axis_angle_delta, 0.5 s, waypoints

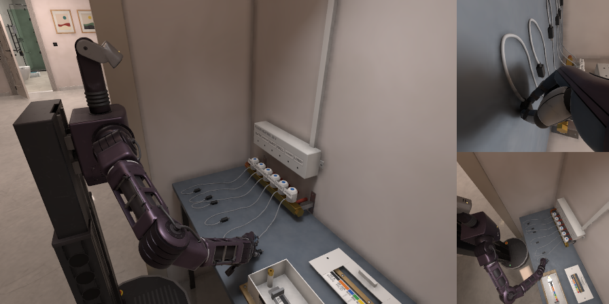R 449 -316 14, 64 -5 -76, 8 100 0, 2, tips 13 28 104, 14 50 105, 5 36 60, -8 34 53, -17 33 48. Base. Camera 85 -904 746, 37 82 -44, 91 -42 -2

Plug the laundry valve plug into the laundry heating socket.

position: 0.0 0.0 0.2; gripper: 0.0; thumb: 0.2 1.6 -0.5; index: 0.2 -1.5 -0.6; middle: 0.0 0.0 -0.6; ring: 0.0 0.0 -0.4; little: 0.0 0.0 -0.4
